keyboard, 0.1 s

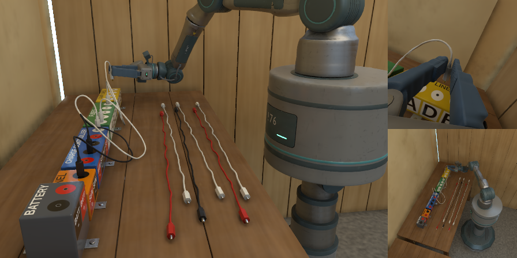R -320 232 1334, -94 -9 -33, -32 -7 94, 11. Base. Camera 1160, 0 34 94, 100 0 0

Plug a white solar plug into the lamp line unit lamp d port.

> f3 s1 k1 x11
